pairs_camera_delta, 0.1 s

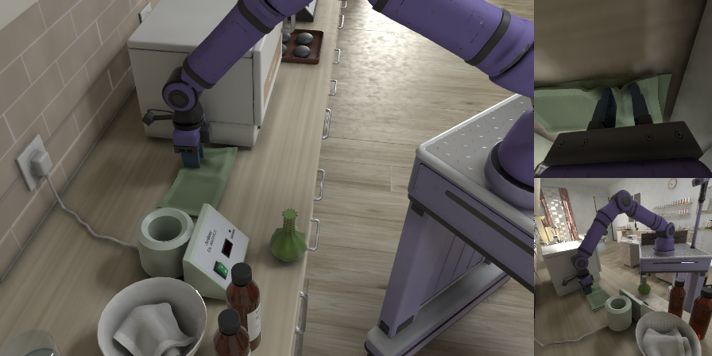R -173 -47 1175, 1 74 67, 13 -66 74, 26. Camera 772, 0 -74 -67

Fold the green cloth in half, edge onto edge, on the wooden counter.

position x=+0 y=-6 z=-7 rotation rx=+0.0 ry=-0.1 rz=-0.1
